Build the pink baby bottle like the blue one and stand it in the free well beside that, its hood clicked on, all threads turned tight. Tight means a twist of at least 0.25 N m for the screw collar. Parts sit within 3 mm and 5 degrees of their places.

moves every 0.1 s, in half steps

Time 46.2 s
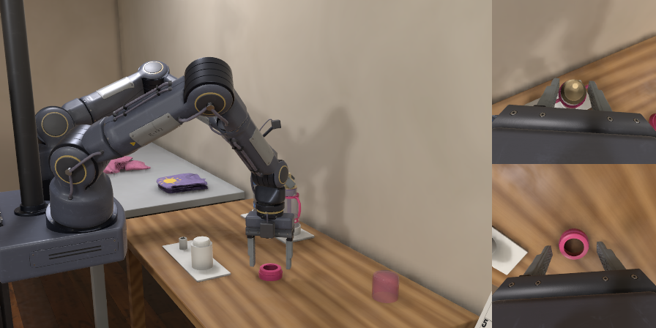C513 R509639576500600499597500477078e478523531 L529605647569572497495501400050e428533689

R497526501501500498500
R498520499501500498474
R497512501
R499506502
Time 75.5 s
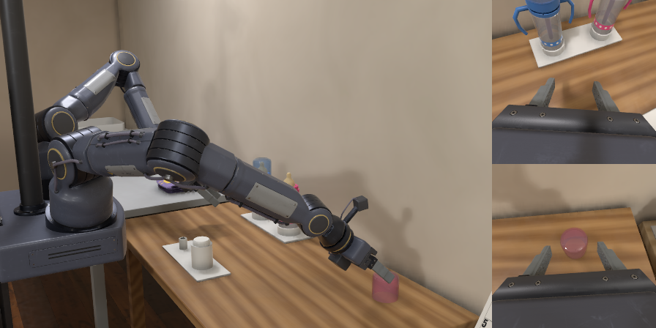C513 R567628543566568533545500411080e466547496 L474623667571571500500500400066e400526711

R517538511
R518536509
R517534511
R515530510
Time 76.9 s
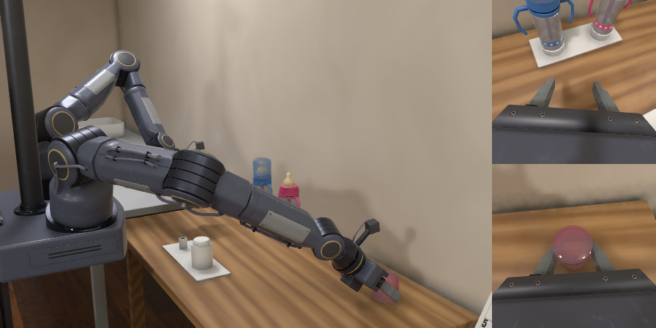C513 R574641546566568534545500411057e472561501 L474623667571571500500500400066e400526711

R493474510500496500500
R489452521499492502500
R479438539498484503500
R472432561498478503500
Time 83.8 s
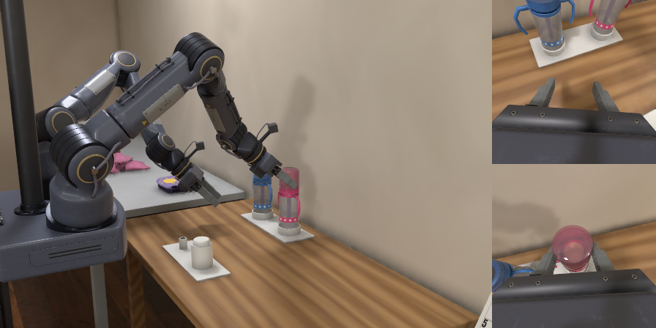C513 R528605648571567522529500404057e470512581 L474623667571571500500500400066e400526711

R497486498
R498494499
hold
hold
hold
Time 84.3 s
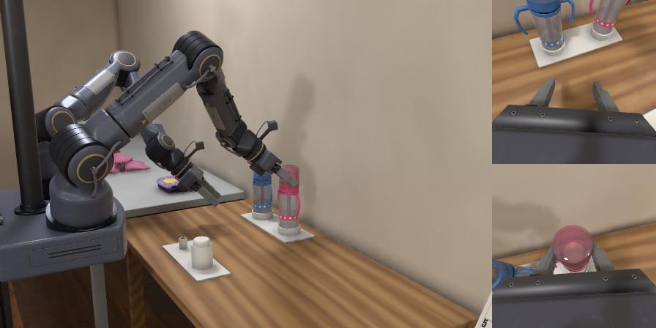C513 R528604648571567522529500404057e469511580 L474623667571571500500500400066e400526711

R499506497
R499512497500500500519
R499512497
hold
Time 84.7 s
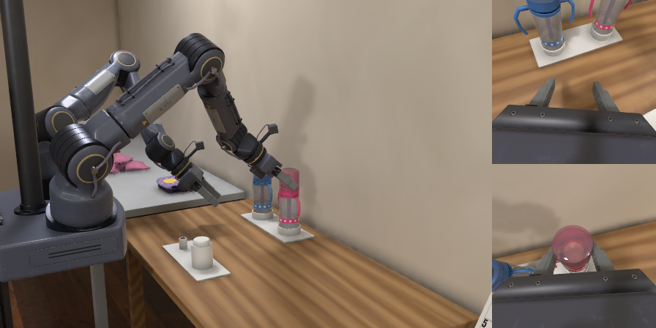C513 R528606648571567522529500404057e470512581 L474623667571571500500500400066e400526711

R498500499
R498500499
hold
hold
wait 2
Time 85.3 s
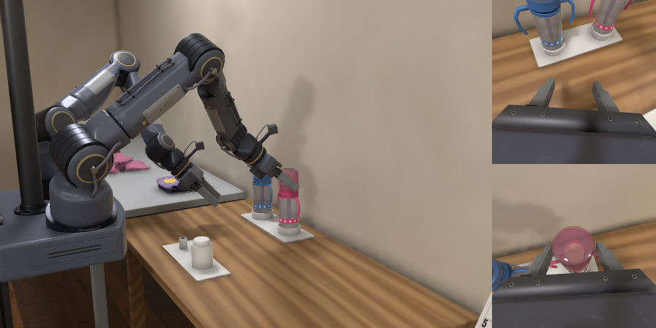C513 R528607648571567522529500404076e470513581 L474623667571571500500500400066e400526711

R483478493
R469458489
R463448488500496500500
R464452489500488500500
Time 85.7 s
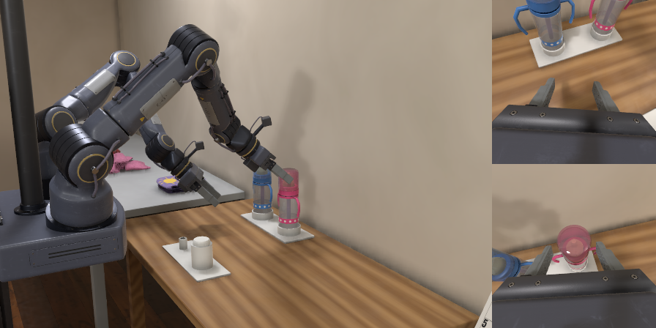C513 R523599646571567523531500405076e467506577 L474623667571571500500500400066e400526711

R468454491499478502500
R471454493498470503500
R476456494498466503500
R477458495498464503500
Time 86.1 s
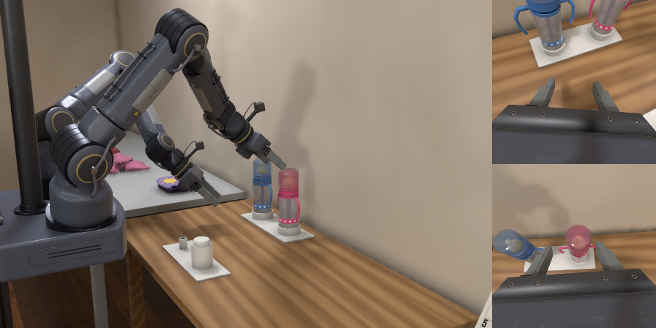C513 R517589645563569536550500413076e462498567 L474623667571571500500500400066e400526711

R478458493498464503500
R478456493498466503500
R483460493499474502500
R486470496500482500500
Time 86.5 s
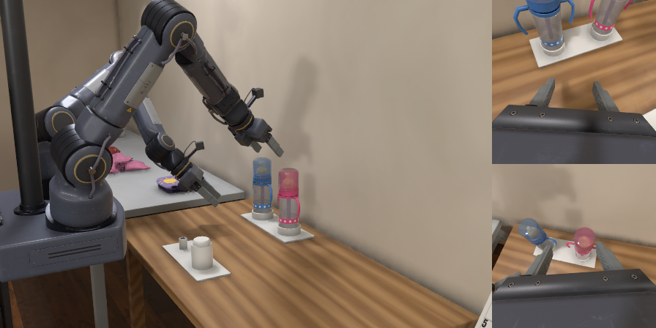C513 R513580644552570549569500428076e457493557 L474623667571571500500500400066e400526711

R491484496
hold
hold
hold
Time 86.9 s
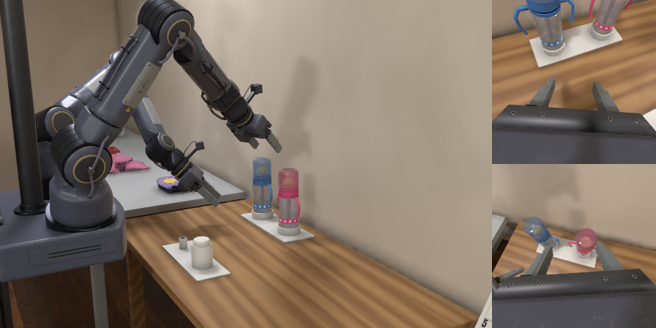C513 R512578644550570551572500430076e456493555 L474623667571571500500500400066e400526711

R498498499
hold
hold
hold
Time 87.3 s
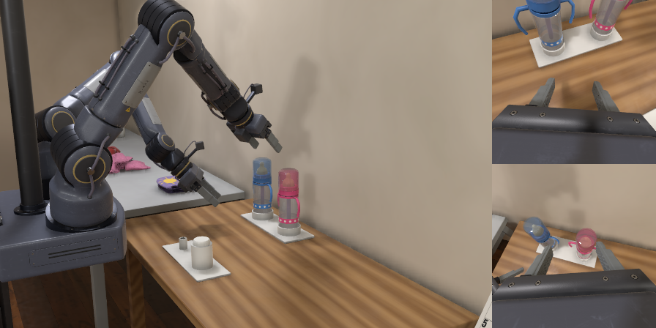C513 R512578644550570551572500430076e456493555 L474623667571571500500500400066e400526711

hold
hold
hold
hold
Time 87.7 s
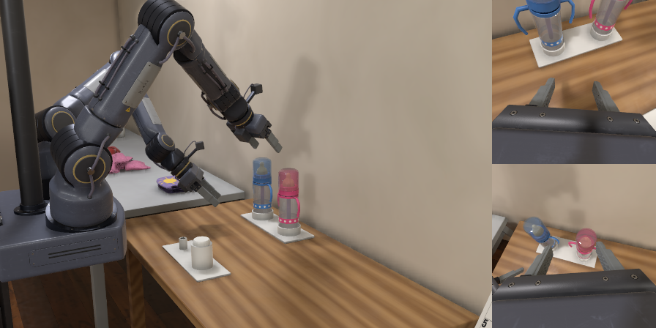C513 R512578644550570551572500430076e456493555 L474623667571571500500500400066e400526711

done
